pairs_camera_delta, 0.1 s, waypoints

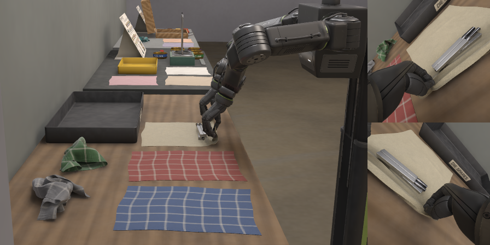R 107 -16 2023, 20 94 27, -98 20 3, 0, tips 12 40 102, 15 45 105, 3 45 105, -10 40 102, -24 42 92. L 109 39 1827, 20 94 28, 98 -20 -3, 0, tips 15 -45 100, 19 -47 106, 7 -46 105, -10 -40 102, -24 -42 92. Base. Camera 570, 1 -96 -27

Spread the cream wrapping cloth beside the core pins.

R: position x=-14 y=-17 z=-5 rotation rx=+0.5 ry=+1.6 rz=-5.5 grip=+1 thumb thumb_x=+3 thumb_y=+13 thumb_z=-6 index index_x=+1 index_y=-12 index_z=-5 middle middle_x=+1 middle_y=-6 middle_z=-3 ring ring_x=+0 ring_y=+0 ring_z=+0 little little_x=+0 little_y=+0 little_z=+0 | L: position x=-12 y=-17 z=-6 rotation rx=-0.1 ry=+1.7 rz=-6.0 thumb thumb_x=+4 thumb_y=-28 thumb_z=-23 index index_x=-3 index_y=+25 index_z=-14 middle middle_x=-3 middle_y=+12 middle_z=-6 ring ring_x=+0 ring_y=-1 ring_z=+0 | base forward=+0 left=+0 turn_left=+0.0
